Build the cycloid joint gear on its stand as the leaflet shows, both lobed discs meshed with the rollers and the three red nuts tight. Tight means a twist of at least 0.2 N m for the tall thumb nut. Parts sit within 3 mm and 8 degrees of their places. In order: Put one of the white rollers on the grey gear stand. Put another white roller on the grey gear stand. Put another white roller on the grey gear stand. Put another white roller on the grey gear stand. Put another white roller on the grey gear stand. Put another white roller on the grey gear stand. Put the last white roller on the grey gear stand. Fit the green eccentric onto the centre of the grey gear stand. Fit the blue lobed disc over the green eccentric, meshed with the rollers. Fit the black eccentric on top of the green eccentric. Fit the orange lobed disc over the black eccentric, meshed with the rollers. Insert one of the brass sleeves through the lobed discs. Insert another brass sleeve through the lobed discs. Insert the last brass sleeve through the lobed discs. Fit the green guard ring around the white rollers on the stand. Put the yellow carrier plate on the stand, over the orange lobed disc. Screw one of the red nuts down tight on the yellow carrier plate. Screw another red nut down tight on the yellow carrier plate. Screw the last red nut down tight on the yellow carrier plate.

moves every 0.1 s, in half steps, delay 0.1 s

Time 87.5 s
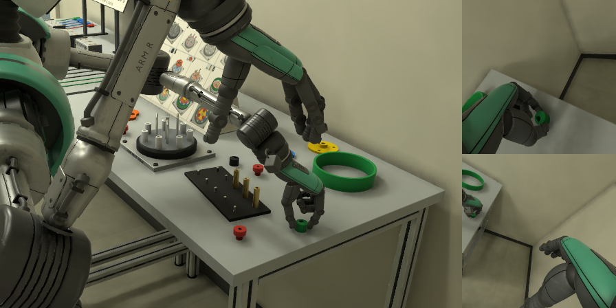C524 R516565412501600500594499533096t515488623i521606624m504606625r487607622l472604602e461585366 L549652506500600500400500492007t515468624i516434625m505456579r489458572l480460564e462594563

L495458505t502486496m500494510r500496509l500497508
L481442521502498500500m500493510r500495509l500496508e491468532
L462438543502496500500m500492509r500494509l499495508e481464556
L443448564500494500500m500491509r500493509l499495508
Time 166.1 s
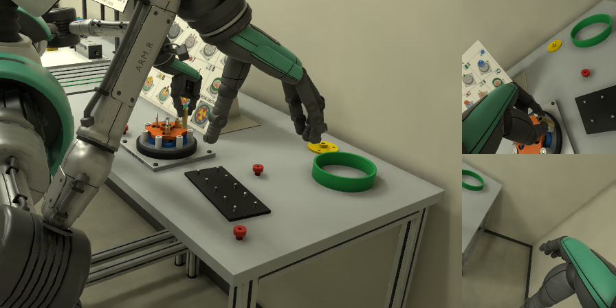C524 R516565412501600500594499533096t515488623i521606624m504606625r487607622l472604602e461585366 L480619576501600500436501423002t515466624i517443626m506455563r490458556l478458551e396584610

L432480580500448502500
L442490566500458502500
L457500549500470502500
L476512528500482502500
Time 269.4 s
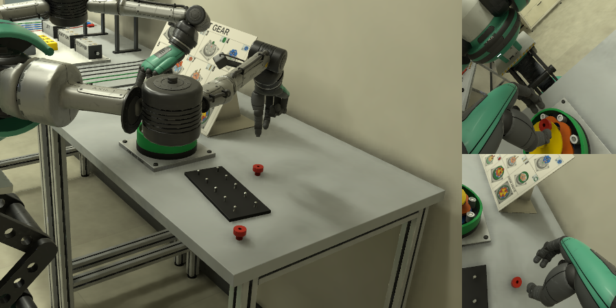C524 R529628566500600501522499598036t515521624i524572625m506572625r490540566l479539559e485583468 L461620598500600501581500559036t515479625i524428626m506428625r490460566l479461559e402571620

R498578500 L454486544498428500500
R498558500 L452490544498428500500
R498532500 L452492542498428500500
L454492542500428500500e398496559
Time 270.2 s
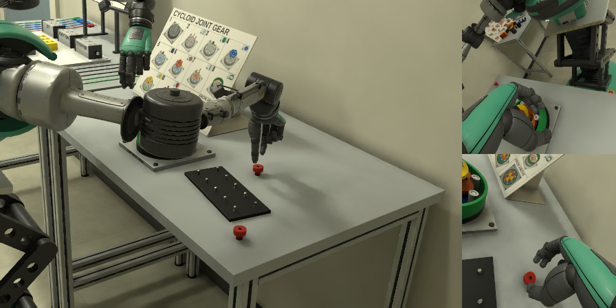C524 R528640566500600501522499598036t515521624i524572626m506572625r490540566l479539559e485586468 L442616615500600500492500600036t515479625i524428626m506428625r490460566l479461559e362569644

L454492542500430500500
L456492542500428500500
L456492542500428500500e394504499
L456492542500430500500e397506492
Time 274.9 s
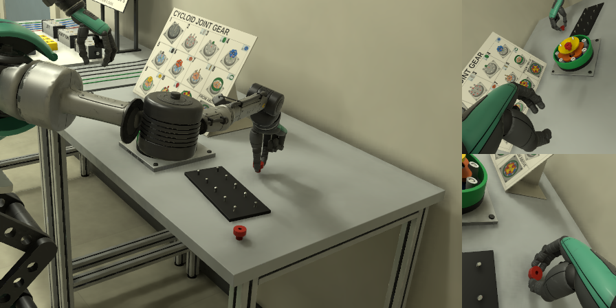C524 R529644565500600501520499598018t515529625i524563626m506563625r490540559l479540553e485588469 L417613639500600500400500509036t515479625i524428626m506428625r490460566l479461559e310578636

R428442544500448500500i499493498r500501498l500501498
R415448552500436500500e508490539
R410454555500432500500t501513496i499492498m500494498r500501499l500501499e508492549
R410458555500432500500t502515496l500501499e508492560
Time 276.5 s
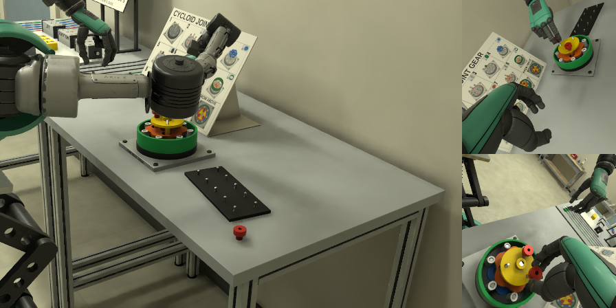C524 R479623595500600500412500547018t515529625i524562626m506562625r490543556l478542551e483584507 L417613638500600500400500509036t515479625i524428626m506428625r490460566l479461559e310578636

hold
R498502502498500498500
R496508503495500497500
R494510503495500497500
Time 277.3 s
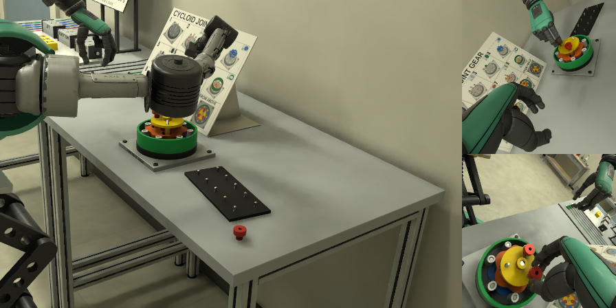C524 R478626596502600498412502547018t515529624i524562626m506562625r490543556l478542551e483585508 L417613639501600500400501509036t515479625i524428626m506428625r490460566l479461559e310578636

hold
hold
R500502498
R500506498
R502508500
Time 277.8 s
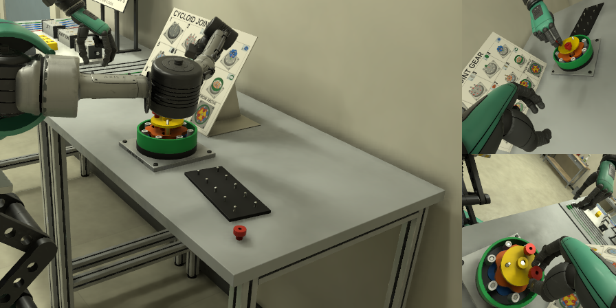C524 R478626595502600498412503547018t515530624i524562626m507562625r490543556l478542551e483585508 L417613639501600500400501509036t515479625i524428626m506428625r490460566l479461559e310578636

R502508500
hold
R500504498
hold
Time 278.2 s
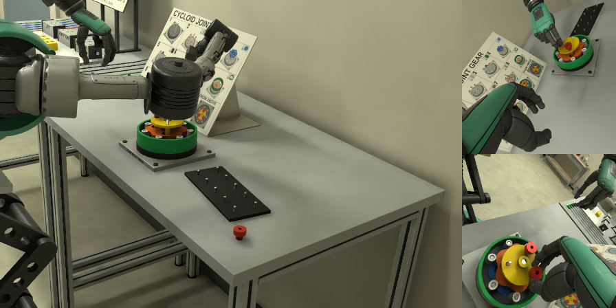C524 R478627596502600498412502547018t515529624i524562625m507562625r490543556l478542551e483586508 L417613639501600500400501509036t515479625i524428626m506428625r490460566l479461559e310578636

hold
R502498498502524500500t503517495m499493497e509494470
R502496498504552501500t503518495i499490497
R501496496504582501500
R499496496504600499500m500492497e517480414
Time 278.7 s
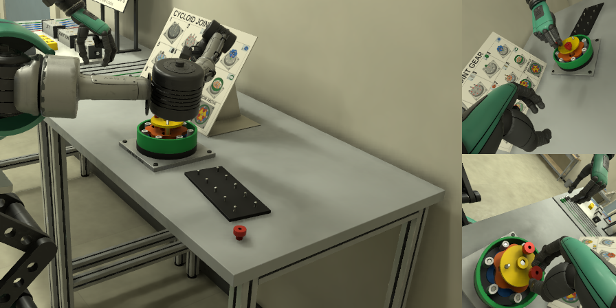C524 R478627595501600499425501566018t515530624i524562626m506562625r490543556l478542551e485585499 L417613639501600500400501509036t515479625i524428626m506428625r490460566l479461559e310578636

R500496498502606500500
R498496498502604500500
R498498498502600500500
R498498498502596500500e500480488
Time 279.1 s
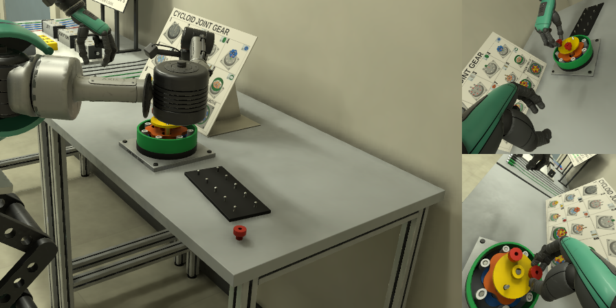C524 R478627595501600499487501599017t515530624i525563626m506563625r490543556l478542551e487579487 L417613639501600500400501509036t515479625i524428626m506428625r490460566l479461559e310578636

R498498498502598500500
R498498500502606500500
R498498500500612500500
R498498500500614500500
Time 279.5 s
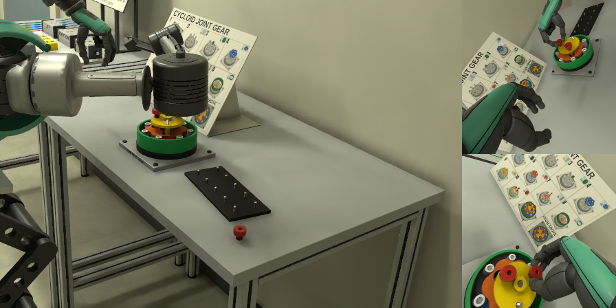C524 R478627595500600500554500584017t515531624i525563626m506563625r490543556l478542551e486577493 L417613639500600500400500509036t515479625i524428626m506428625r490460566l479461559e311578636

R498498502500616500500e481488594
R498498502500616498500e472484602
R498498502498616498500e464486603
R496498503498614498500e455470598
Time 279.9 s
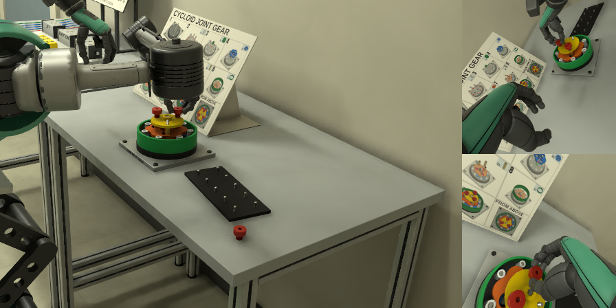C524 R478627595500600501598500520017t515530624i525562626m506563625r490543556l478542551e481574512 L417613638500600500400500509036t515479625i524428626m506428625r490460566l479461559e311578636

R496498503498614498500e443446596
R498498502498614498500e433438590
R498498502498616500500e430454582
R498496502500616500500t504517495
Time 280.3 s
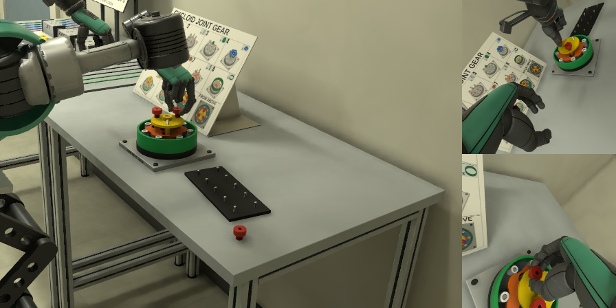C524 R478627595500600500583500444017t515530624i525562626m506563625r490543556l478542551e469565529 L417613638500600500400500509036t515479625i524428626m506428625r490460566l479461559e311578636

R500496502500598500500
R500496502500556500500
hold
hold
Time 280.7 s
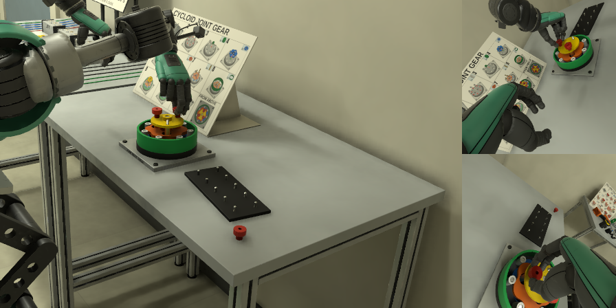C524 R478627596500600501541500409017t515530624i525563626m506563626r490543556l478542551e464568536 L417613639500600500400500509036t515479625i524428626m506428625r490460566l479461559e311578636

hold
R498498500t502510497i498493498m500495498
R498496500500496500500t500502500i500499500m500499500
R498496500500478500500t500499500i500501500m500501500
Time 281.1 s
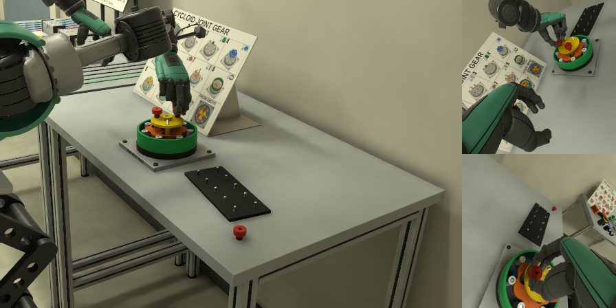C524 R478627596501600501542500409019t515530625i525563626m506564626r490543556l478542551e464568536 L417613639500600500400501509036t515479625i524428626m506428625r490460566l479461559e311578636

R498496500500456500500t500499500i500501500m500501500e513478480
R500498500502424500500t500498500i500501500m500502500e524462462
R500498498500396500500t500497500i500502500m500502500
R500500498500380500500t500493500i499507499m500507499r500499502l500499502e541456429
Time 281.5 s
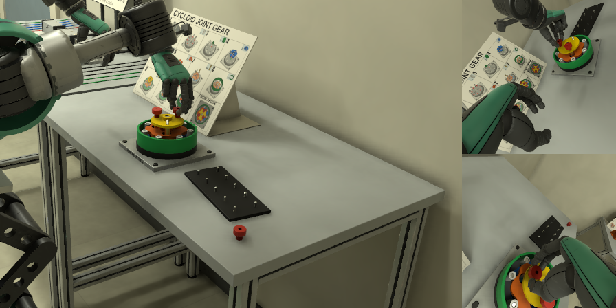C524 R478626596500600501580500440024t515528625i525566626m506566626r490543556l478542551e469562529 L417613639501600500400501509036t515479625i524428626m506428625r490460566l479461559e310577636

R500500498500376500500t500495500i499506499m500505499r500497504l500499503
R500498498500376500500r500498506l501498506e542468406
R499498496500378500500i499500500r500499504l500500504
R499500496500378500500l500500502
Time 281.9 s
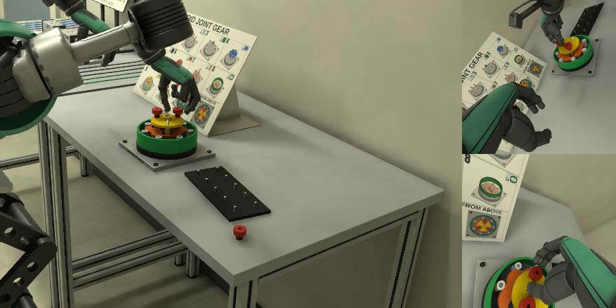C524 R478627595500600500597500522034t515523625i524571625m506571625r490540562l478540556e477556511 L417613639500600500400501509036t515479625i524428626m506428625r490460566l479461559e310578636

R502498498502378500500r500500502l500500502e535512393
R502500498502384502500m500499500
R504498497502392502500r500500502e516514424
R504500499500402502500r500500502l500500502 L500500500
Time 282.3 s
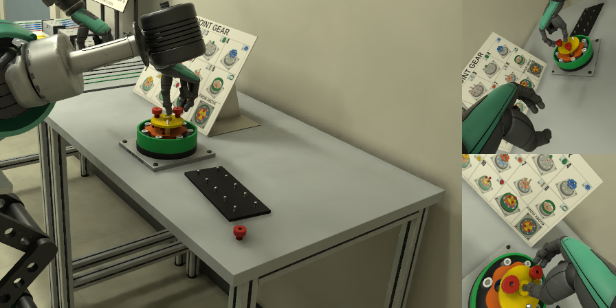C524 R477627595500600499550500587033t515523625i523571625m506571625r490540564l478540558e483559493 L417613638501600500400501509036t515479625i524428626m506428625r490460566l479461559e310578636

R504498501502412502500r500500502
R504500501500416502500l501500501
R504500501500418502500l501499501e510540496
R504500501500418502500
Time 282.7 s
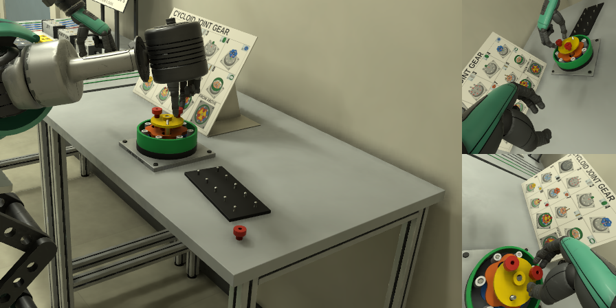C524 R478627595501600500491500600033t515523625i523571625m506570625r490540566l479539559e485565488 L417613638501600500400501509036t515479625i524428626m506428625r490460566l479461559e310578636

R502500502500418502500
R502498500500408502500e502548548
R500500500500392502500
R500500502500380502500
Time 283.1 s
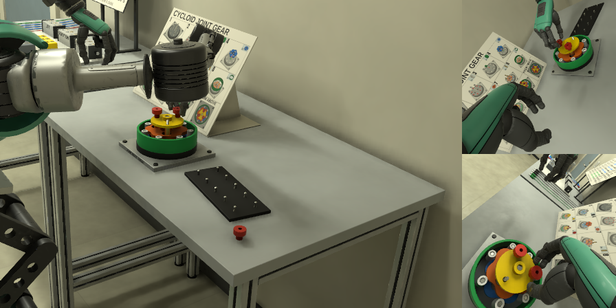C524 R479626595502600500433501574033t515523625i523571625m506570625r490540566l479539560e485575497 L417612638501600500400501509036t515479625i524428626m506428625r490460566l479461559e310578636

R500502502498376502500e465524623
R500500502498376500500
R498500502498376500500
R496500501498406500500
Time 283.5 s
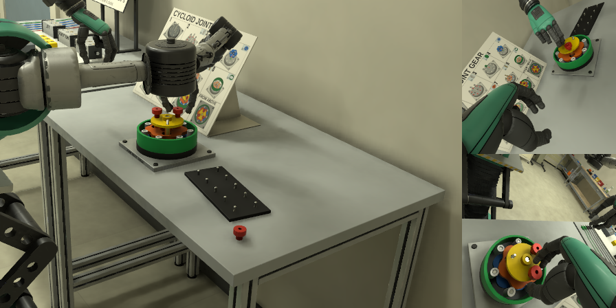C524 R479627596501600502400501497033t515523625i523571625m506570625r490540566l479539560e476579522 L417613639500600500400500509036t515479625i524428626m506428625r490460566l479461559e310578636

R496498501498452498500
hold
hold
hold
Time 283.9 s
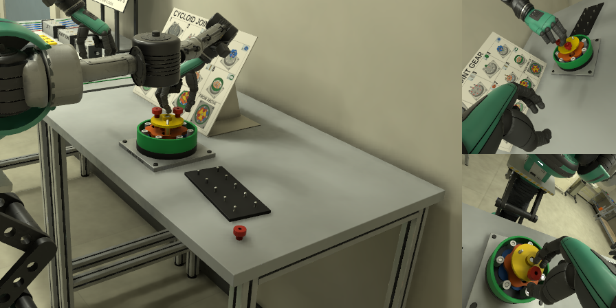C524 R478626596501600501403501476033t515523625i523571625m506570625r490540566l479539560e471579529 L417613638500600500400500509036t515479625i524428626m506428625r490460566l479461559e310578636

hold
Rt500505500i500496500m500497500
Rt500506500i500495500m500495500
Rt500506500i500495500m500495500
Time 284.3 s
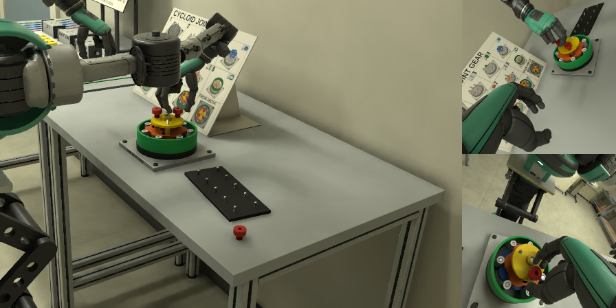C524 R478626596501600501403501476027t515526625i523568626m506568625r490540566l479539560e471579529 L417613639501600500400501509036t515479625i524428626m506428625r490460566l479461559e310578636

Rt500506500i500495500m500495500
Rt500500499i500495500m500495500
Rt500502500i500499500m500499500
Rt500509498i500496499m500497499r500500499l500500499
Rt501516496i499494498m500495498r500500497l500500497
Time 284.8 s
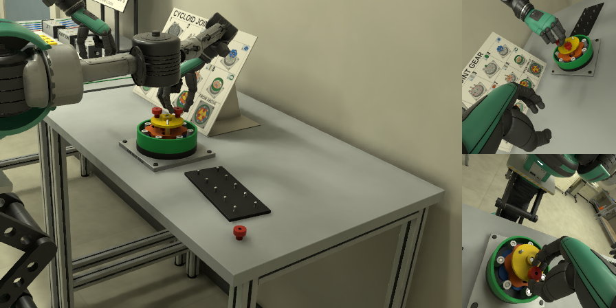C524 R478626596501600501403501476021t515528625i524564626m506564626r490540566l479539560e471579529 L417613639501600500400501509036t515479625i524428626m506428625r490460566l479461559e310578636

R502500500500504500500t502520494i499492497m500493497l501500497
R500500498500524500500t502518494i499491497m500492496r500500497e520496474
R500500498500552500500t502518494i499490497m500491496r500500497l501501497
R501500496500586500500
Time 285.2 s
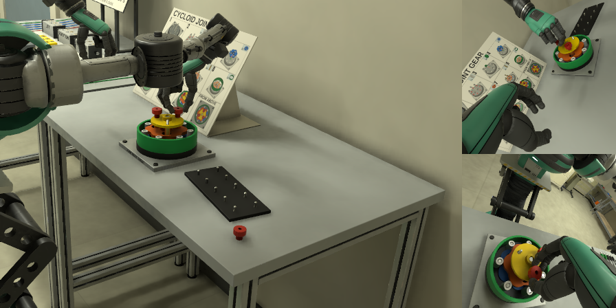C524 R479627596502600500400502493018t515530624i524563625m507563625r490540562l479539556e475578524 L417613639501600500400501509036t515479625i524428626m506428625r490460566l479461559e311578636

R501500496500610500500r500500497l500500498e558496379
R499500496502622502500r500500497l500500498
R500500498502622502500e535478375
R500500498502616502500
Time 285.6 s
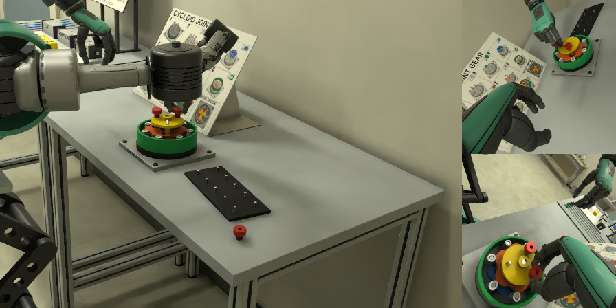C524 R478627595501600499425501567018t513531624i525563625m507564625r491540559l479540553e485576500 L417613638501600500400501509036t515479625i524428626m506428625r490460566l479461559e310578636

R498500498502608500500t505518495m499491497r499501498l500501498e506444424
R498500498502598500500e496430448
R498500498502588500500
R500500500502582500500t506518495r500502499l500501499e482426491
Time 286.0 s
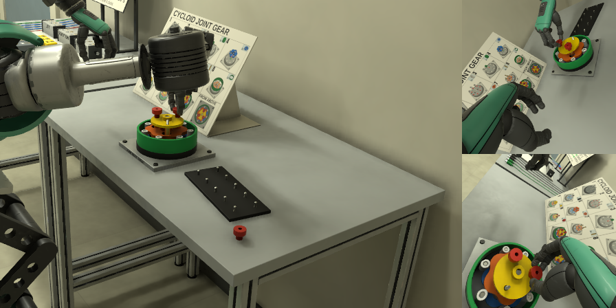C524 R478627595500600500486500599018t513531624i525563625m506564625r490541557l479541551e485564489 L417613638500600500400500509036t515479625i524428626m506428625r490460566l479461559e311578636

R500500500500580500500
R498500498500578500500e490468512
R498500500500580498500e503512518
R500500500500590498500
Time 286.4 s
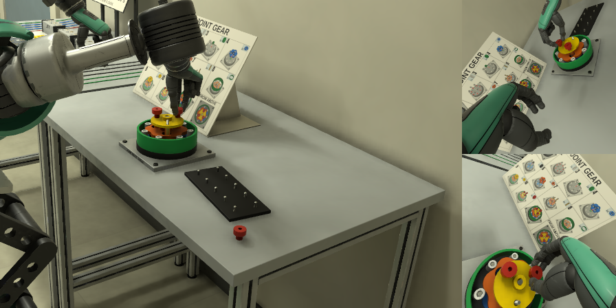C524 R478627595499600501540500592017t515531624i525563625m506564625r490542556l478541551e483558491 L417613639501600500400501509036t515479625i524428626m506428625r490460566l479461559e310578636

R498500500500606498500
R498500502498618498500i497490497r500501500e474480593
R498500502498624498500
R500500502498626498500e459498612
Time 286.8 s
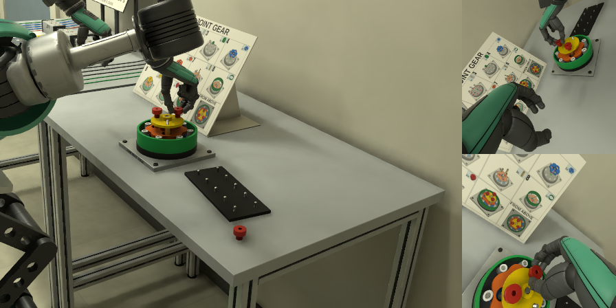C524 R478627595499600501593501537018t516531625i524564626m506564625r490543556l478541551e479556506 L417613638501600500400501509036t515479625i524428626m506428625r490460566l479461559e311578636

R500500502498626498500
R500500502498624498500e450516603
R500500502498624498500e448520591
R500498502498624498500
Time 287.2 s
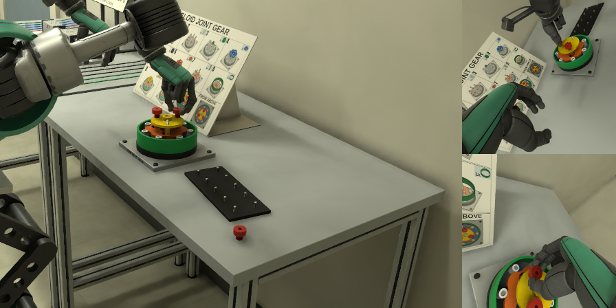C524 R478627595500600502588501453018t516531625i523564625m506563625r490543556l478541551e470558526 L417613639501600500400501509036t515479625i524428626m506428625r490460566l479461559e311578636

R500498502498624500500e461562571
R500498502498598500500
R500500500498552500500
Rt502517494
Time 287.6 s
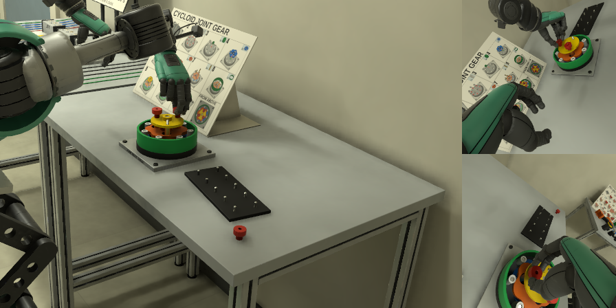C524 R478627596501600501541500409018t516531625i523564626m506563625r490543556l478541551e464568536 L417613639500600500400500509036t515479625i524428626m506428625r490460566l479461559e311578636

hold
hold
R498498500500498500500t501509498i499495499m500496499
R498498498500494500500t500500501i500500501m500500501
R498500498500478500500t500499500i500501500m500501500
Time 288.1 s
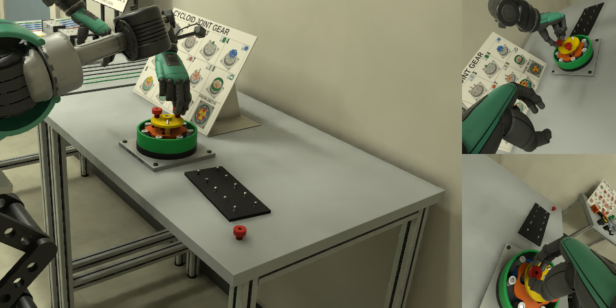C524 R478627596501600501541500409019t516530625i524564626m506564626r490543556l478541551e464568536 L417613639500600500400501509036t515479625i524428626m506428625r490460566l479461559e311578636

R498500500500456500500t500499500i500501500m500502500
R500500500500424500500t500498499i500502499m500502499e524466462
R502498500500396500500t500498499i500502499m500503499
R502498498500380500500t499493499i500506499m500507499r500498503l500500502e545454424
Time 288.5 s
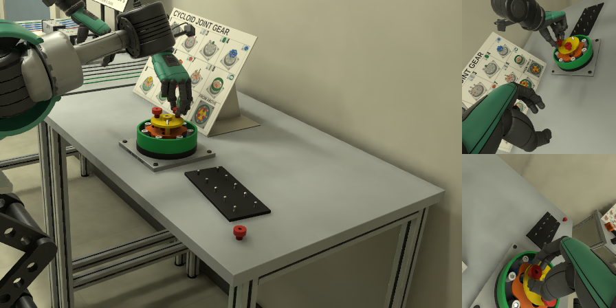C524 R478627596501600501573500432023t517528625i524567626m506566626r490543556l478541551e469562529 L417613639501600500400501509036t515479625i524428626m506428625r490460566l479461559e310578636

R499500496500376500500t499495500i500504500m500505500r500497504l500499503
R499498496500376500500i500502500m500502500r500498506l501498506e543470404
R500498498500378500500l500499503
R500498498500378500500e539496392
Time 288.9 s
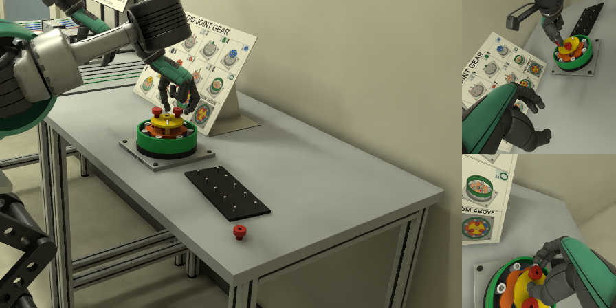C524 R478627595500600500599500512033t516523624i524571625m506571625r490540561l479540555e477556511 L417613638501600500400501509036t515479625i524428626m506428625r490460566l479461559e311578636

R500500498500378502500r500500502l500500502
R502500498502384502500r500500502e527516403
R504502497502392502500r500500502e517516426
R504498499502402502500r500500502l500500502
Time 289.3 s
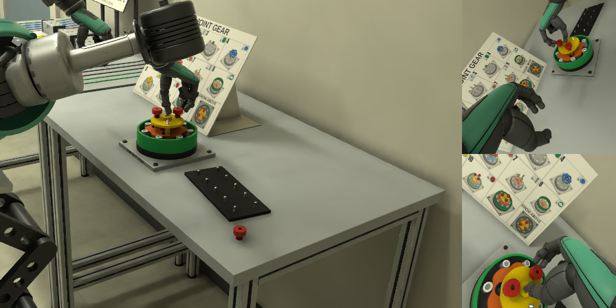C524 R477627595500600500558500582033t516523624i524571625m506571625r490540564l478540558e483559493 L417613638501600500400501509036t515479625i524428626m506428625r490460566l479461559e310578636

R504496501502412502500
R504500501502418502500
R504500499500418502500l501499501e510540496
R504500499500418502500
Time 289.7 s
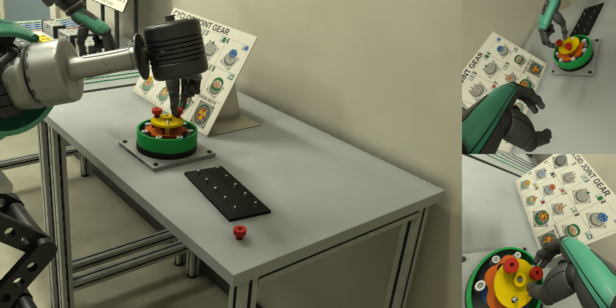C524 R478627595501600500499500600033t516523624i524571625m506571625r490540566l478540559e485565488 L417613639501600500400501509036t515479625i524428626m506428625r490460566l479461559e310578636

R502498502500418502500
R502500502500408502500e502550548
R502500502500390500500
R500500502500380500500
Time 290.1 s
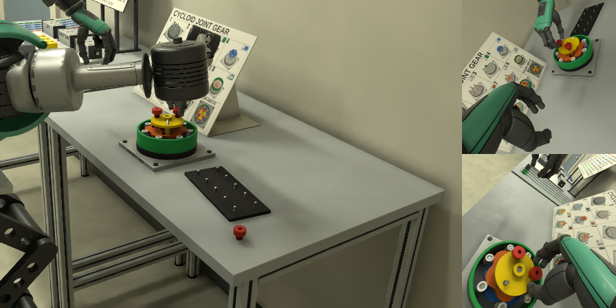C524 R478627595501600500441500581033t516523624i524571625m506571625r490540566l479539560e485575497 L417613638501600500400501509036t515479625i524428626m506428625r490460566l479461559e310578636

R498502502498376500500e465524623
R498500502498376500500
R498500502498376500500
R498500500498406500500
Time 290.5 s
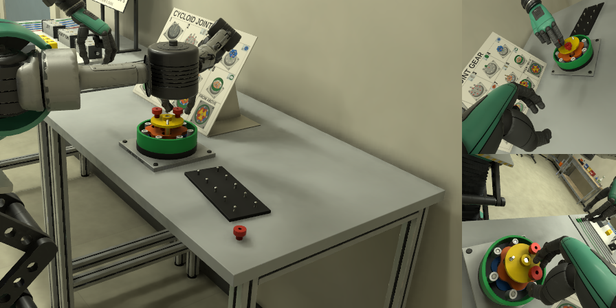C524 R479627595501600501400501508033t516523624i524571625m506571625r490540566l479539560e476579522 L417613639500600500400500509036t515479625i524428626m506428625r490460566l479461559e311578636

R498498500498452498500
R502498498
R501500496498498498500
hold
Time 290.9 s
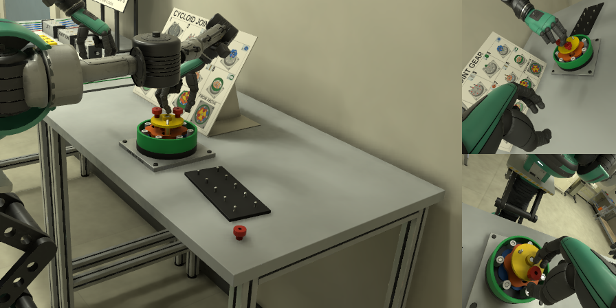C524 R478627596501600501403501476033t516523624i524571625m506571625r490540566l479539560e471579529 L417613639500600500400501509036t515479625i524428626m506428625r490460566l479461559e310578636

hold
Rt499505500i500495500m501496500
hold
Rt500505500i500495500m500496500
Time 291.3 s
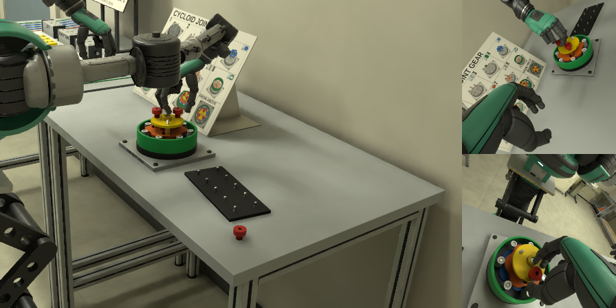C524 R478627595501600500403501476029t515525624i524569625m506569625r490540566l479539560e471579529 L417613639501600500400501509036t515479625i524428626m506428625r490460566l479461559e310578636

Rt500505500i500495500m500496500
Ri500495500m500496500
Rt500499500i500495500m500496500
Rt500502499i500499500m500499500
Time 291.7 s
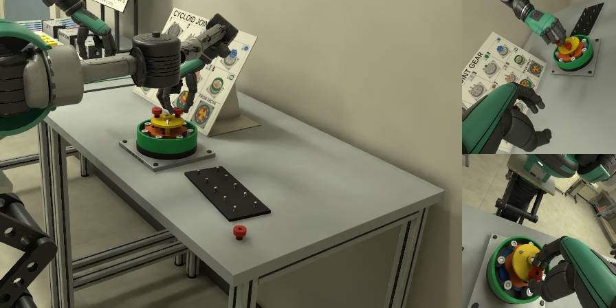C524 R478627595501600500403501476021t515528625i524563626m507564625r490540566l479539560e471579529 L417613639501600500400501509036t515479625i524428626m506428625r490460566l479461559e310578636

Rt501510498i499497499m500498499r500500499l500501499
Rt502517496i499494498m500495498r500500497l500500497
Rt502519494i499492497m499493497l501500497
R500498500500514500500r500500497l501500497e510494484
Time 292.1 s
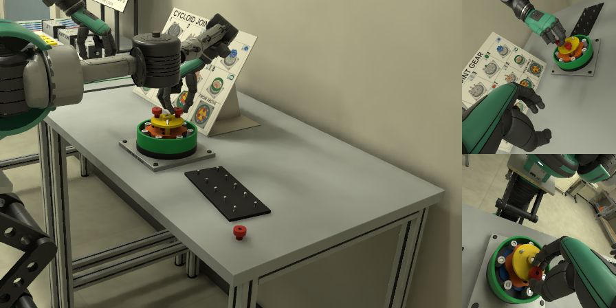C524 R479627595501600500403501476018t515530624i524563625m506564625r490540563l479539557e471579529 L417613639500600500400500509036t515479625i524428626m506428625r490460566l479461559e310578636

R500498498500536500500t502518494i498491497m499491497r500500497l501501497
R500500498500568500500m500492497
R500500498500598500500t502517495r500500497l500500498e557498390
R500500498502618500500r500500497l500500498
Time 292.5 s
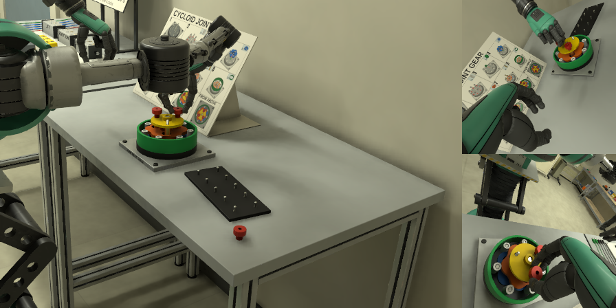C524 R479627595501600499402501519017t515531624i524563625m506563625r491540560l479540554e479579516 L417613639501600500400501509036t515479625i524428626m506428625r490460566l479461559e310578636

R500500498502624500500e544480369
R500500498502620500500
R500500498502612500500r499501498l500501498e512454411
R500500498502604502500e500436437
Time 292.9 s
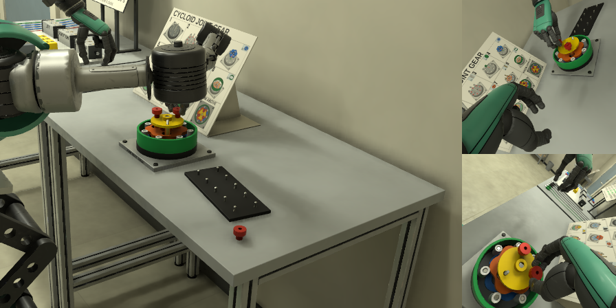C524 R478627595501600499447501585018t515531624i524563625m506563625r490540558l479540552e486573494 L417613638501600500400501509036t515479625i524428626m506428625r490460566l479461559e310578636

R500500498502592502500
R500500498502584500500t502517495r500502499l500501499
R500500498500580498500
R500500498500580498500e483448511
